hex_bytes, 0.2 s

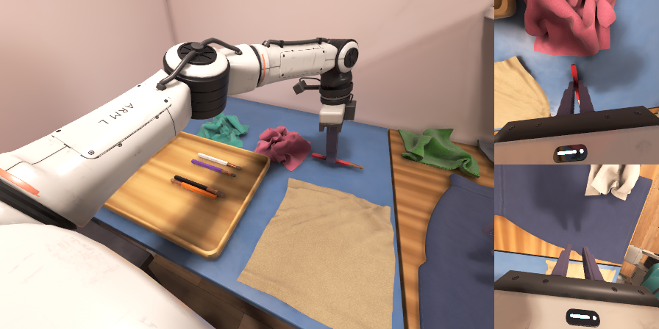R 379 287 148, 0 100 0, -42 0 -91, 28. L 237 368 442, 20 98 -6, 42 -3 91, 11. Base. Head 32 42. Camera 397, 0 67 74, 100 0 0

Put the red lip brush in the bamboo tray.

800800800800800800C7389C753704800800800EF2800800800800800
